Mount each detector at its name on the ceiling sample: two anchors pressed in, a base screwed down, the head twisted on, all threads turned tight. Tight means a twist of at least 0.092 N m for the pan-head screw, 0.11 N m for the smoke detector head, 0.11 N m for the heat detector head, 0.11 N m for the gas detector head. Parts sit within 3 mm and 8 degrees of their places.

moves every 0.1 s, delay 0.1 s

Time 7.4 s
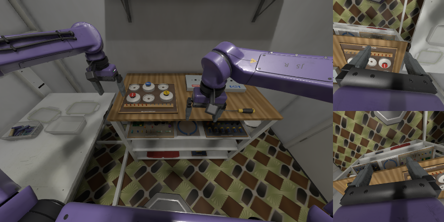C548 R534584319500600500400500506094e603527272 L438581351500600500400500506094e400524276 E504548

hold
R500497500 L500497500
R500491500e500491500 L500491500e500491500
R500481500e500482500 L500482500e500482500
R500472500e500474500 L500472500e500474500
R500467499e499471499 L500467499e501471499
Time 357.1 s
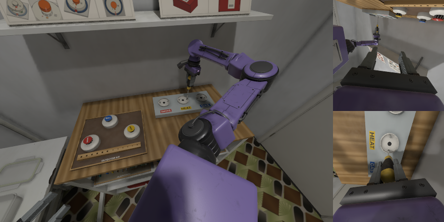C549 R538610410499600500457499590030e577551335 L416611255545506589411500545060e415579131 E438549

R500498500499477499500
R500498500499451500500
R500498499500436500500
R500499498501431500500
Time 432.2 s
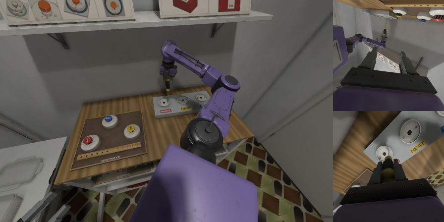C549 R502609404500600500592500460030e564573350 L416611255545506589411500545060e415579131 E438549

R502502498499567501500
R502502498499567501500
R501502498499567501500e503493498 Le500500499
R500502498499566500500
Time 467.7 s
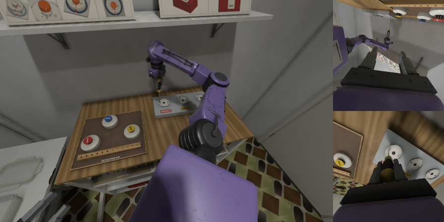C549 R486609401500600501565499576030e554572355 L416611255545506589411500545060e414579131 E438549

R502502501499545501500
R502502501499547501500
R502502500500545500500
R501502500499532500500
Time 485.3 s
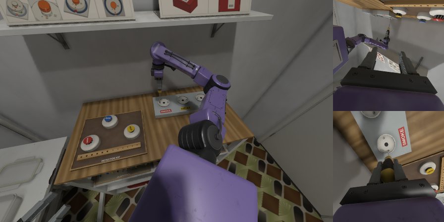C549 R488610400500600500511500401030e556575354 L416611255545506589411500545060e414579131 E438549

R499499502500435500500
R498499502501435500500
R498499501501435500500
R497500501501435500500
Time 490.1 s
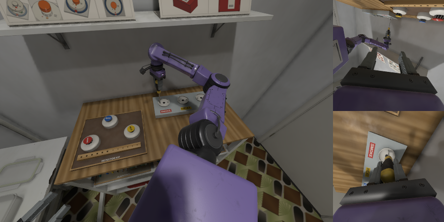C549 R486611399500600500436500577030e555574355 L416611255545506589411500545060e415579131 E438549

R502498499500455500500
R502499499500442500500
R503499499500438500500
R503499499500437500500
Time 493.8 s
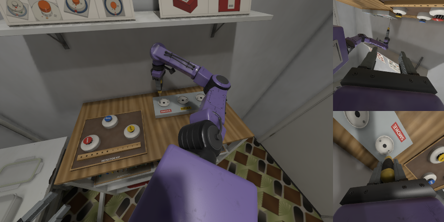C549 R488611399500600500460500408030e556575354 L416611255545506589411500545060e414579131 E438549

R498501498500561500500
R498501499499561501500
R498501499500561501500
R498501499500561501500
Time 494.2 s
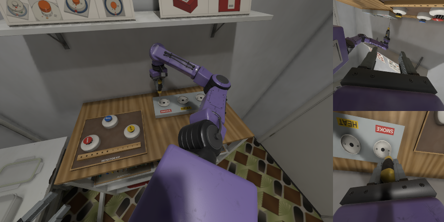C549 R488611399500600500410500457030e556575354 L416611255545506589411500545060e415579131 E438549

R497501499500561500500
R497501500500561500500
R498501501499551500500
R499501500500532500500
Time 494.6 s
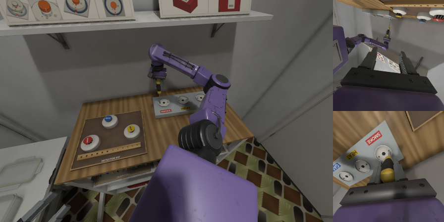C549 R487611399500600500403500525030e556574354 L416611255545506589411500545060e415579131 E438549

R500501500
hold
hold
hold
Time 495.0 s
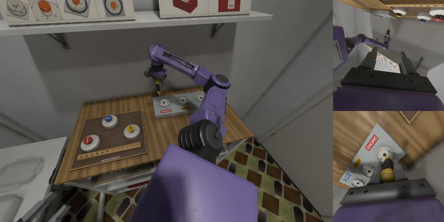C549 R487611399500600501410500543030e556574354 L416611255545506589411500545060e414579131 E438549

R500501501499515500500
R499501501499526500500
R499501501500526500500
R499501500500516500500
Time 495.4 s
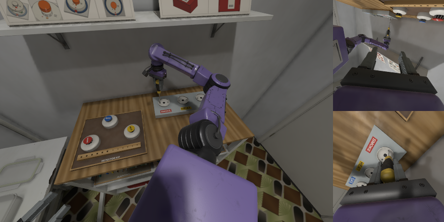C549 R487611399500600500417500556030e556574354 L416611255545506589411500545060e414579131 E438549

R500501500
hold
hold
R500500500500496500500
R501498500500491500500
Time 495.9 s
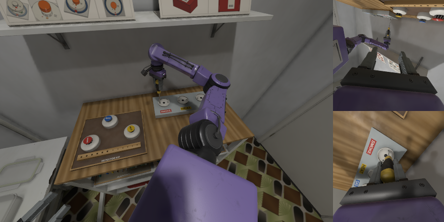C549 R486611399500600501422500562030e556574354 L416611255545506589411500545060e414579131 E438549

R501492500500490500500
R500484498
R496478491500494500500
R490478480500492500500
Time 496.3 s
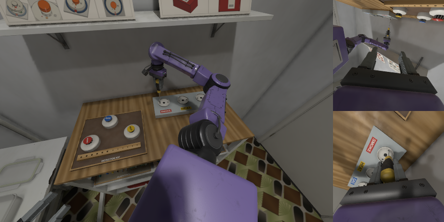C549 R487609399500600500417500555030e555574354 L416611255545506589411501545060e415579131 E438549

R481484464500487500500
R475492451500483500500
R471498442499480500500
R470500438499478500500
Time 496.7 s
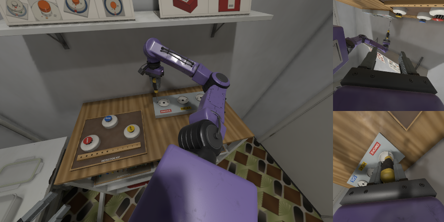C549 R482603389500600501410499544030e555573355 L416611255545506589411500545060e414579131 E438549

R469501437499478500500
R469501437500478500500
R469501438499478500500
R469501438499478500500
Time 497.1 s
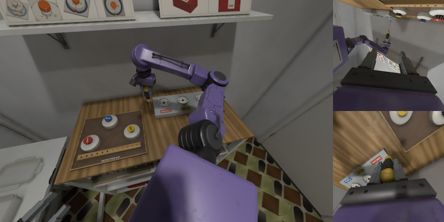C549 R472604369500600501402500521030e552571356 L416611255545506589411500545060e414579131 E438549

R469501438499478500500
R469501437500478500500
R469501437500478500500
R469501437499477500500e458480506
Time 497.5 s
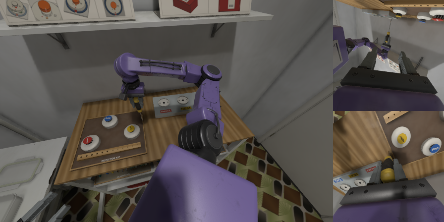C549 R462604348500600501400500496030e543565358 L416611255545506589411500545060e414579131 E438549

R469501438499477500500
R468501438499478500500
R468501438499478501500
R468501437499478501500e442482493
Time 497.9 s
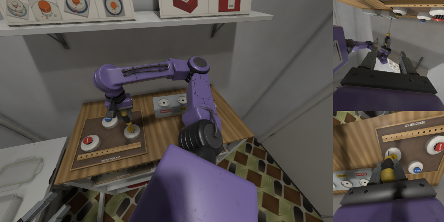C549 R452604327501600501405501470030e528558360 L416612255545506589411500545060e415579131 E438549

R469501437499478501500e441485489
R469501437499478500500e438488485
R468501437499478501500e438488480
R468501437499478501500e438491475
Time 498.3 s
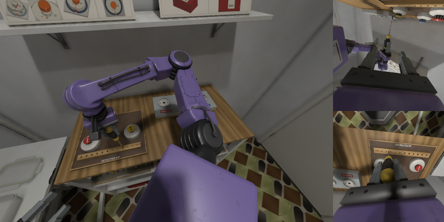C549 R442605307501600501415501447030e509552356 L416611255545506589411501545060e415579131 E438549

R468501437499478501500e440493471
R469501437500478501500e441497466
R469500437500478501500e443499462
R469501438500478501500e447502460
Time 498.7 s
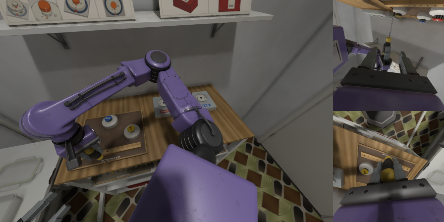C549 R432605286501600500431501428030e489549347 L416611255545506589411501545060e415579131 E438549

R471501443499480500500e454503460
R474501449499483500500e462503462
R477500455499488501500e468504464
R479500459499494501500
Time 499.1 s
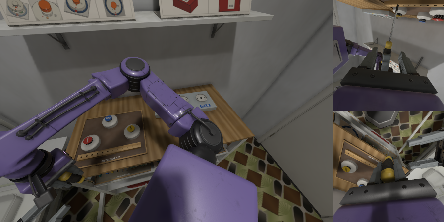C549 R422606267501600501450501414030e473549334 L416612255545506589411501545060e415579131 E438549

R482500466
R486500473
R491499484
hold
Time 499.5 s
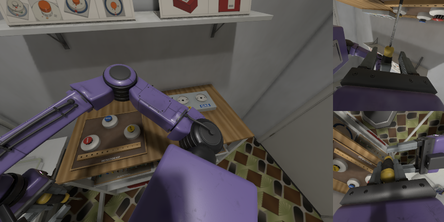C549 R416606255500600500454501411030e465549323 L416612255545506589411500545060e415579131 E438549

hold
hold
hold
hold
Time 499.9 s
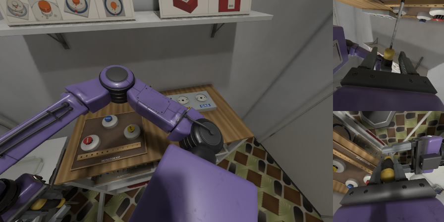C549 R415606253500600500454500411030e464549321 L416612255545506589411500545060e415579131 E438549

L500500500500500500460
R500500500 L500500500500500500460
L500500500500500500460
L501500500500500500490
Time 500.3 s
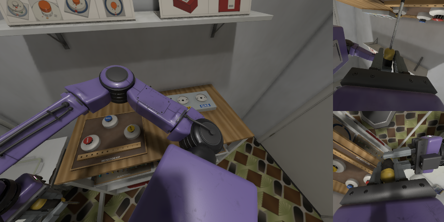C549 R415606253500600500454500411030e464549321 L416612255545506589411500545029e415579131 E438549

L501500500500500500490
L501500500500500500490
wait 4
R500500500500500501525
hold
hold
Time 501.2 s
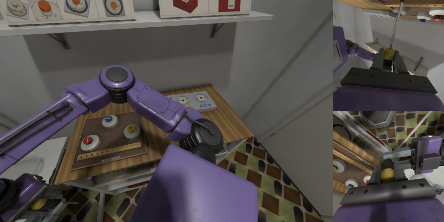C549 R415606253500600500454500411030e464549321 L416612255545506589411500545028e415579131 E438549

R500500500 L500499500
R500490500e500497498
R500472500e503488496
R500453500e507477494
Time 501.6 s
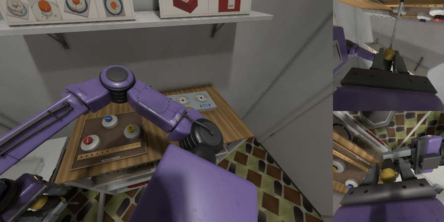C549 R415605253500600500454500411055e464549321 L416612255545506589411500545028e415579131 E438549

R500440501e510469491
R499451513500503500515e512475499
R497480533500507499500e514491516
R495509553500511499500e516508532
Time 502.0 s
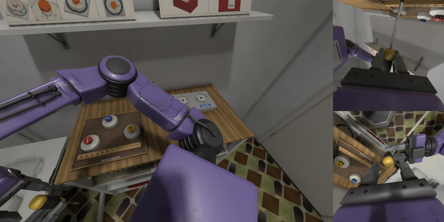C549 R415588253499600500454499411070e467541320 L416611255545506589411500545028e415579131 E438549

R493526565500514499500e518518540
R493530568500515500500e520520539
R493531567501515500500e521520536
R494530565501515500500e521521533
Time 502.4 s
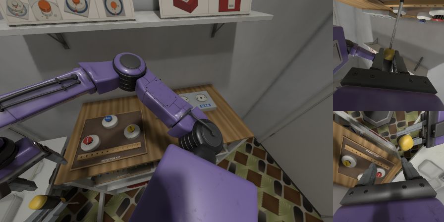C549 R413593272500600499442500419070e473544331 L416612255545506589411500545028e415579130 E438549

R493530565501514500500
R493531566500514500500
R493531567500514500500e520521524
R493530567500515500500e519521521
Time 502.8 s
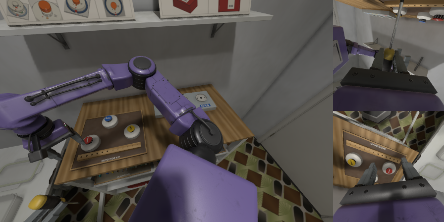C549 R410604294500600500429500430070e479551342 L416611255545506589411500545028e415579131 E438549

R493530566501515500500e517522518
R493530566501515500500e513520514
R493530565501515500500e513519512
R493530566500515500500e509518509
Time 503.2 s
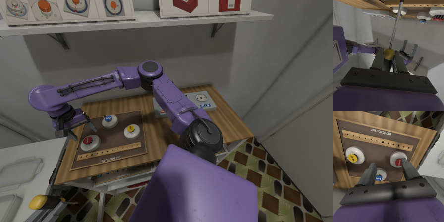C549 R407614316500600500418500443070e485559348 L416611255545506589411500545028e415579131 E438549

R493531566500515500500e508518507
R493530566500515501500e504517505
R493530566501514501500e499518502
R493529562501513501500
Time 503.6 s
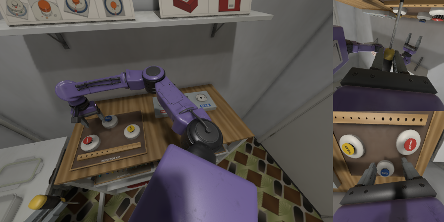C549 R405624339501600499409500458070e488565351 L416611255545506589411500545028e415579131 E438549

R494528557501512500500
R494524545501510500500
R496521529501508500500
R497516514
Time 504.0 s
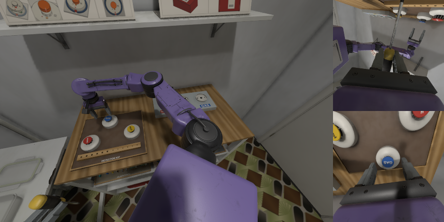C549 R403634358501600500404501472070e485570350 L416611255545506589411500545028e415579131 E438549

R499509505
hold
R500500500500500501500
hold
